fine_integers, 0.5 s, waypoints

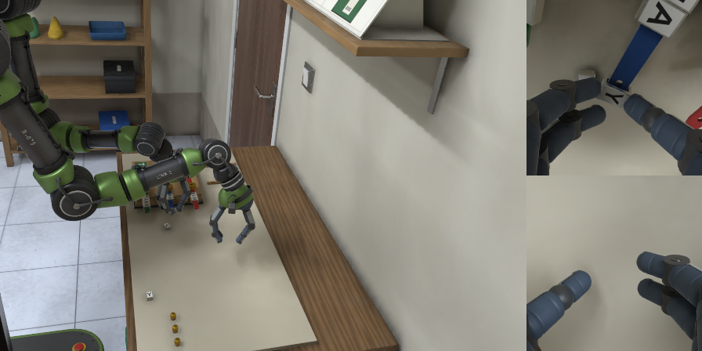R 600 -206 127, -12 -17 -98, -96 28 7, 35, tips 0 -27 146, 12 26 147, -12 25 147. L 483 31 68, 1 -22 -97, 93 35 -7, 15, tips 0 16 146, 12 -18 147, -12 -13 146. Base. Camera 320 -1244 957, 28 82 -51, 96 -27 10
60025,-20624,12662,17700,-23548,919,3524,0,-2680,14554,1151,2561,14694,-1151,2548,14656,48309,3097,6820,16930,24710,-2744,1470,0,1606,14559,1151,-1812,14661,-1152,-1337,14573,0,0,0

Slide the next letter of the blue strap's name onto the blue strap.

60034,-20585,12640,17697,-23544,925,3507,0,-2688,14550,1152,2573,14688,-1151,2560,14650,48265,7235,6809,16939,24716,-2734,160,0,1298,14533,1152,-1264,14497,-1151,-1226,14526,37,-6,0
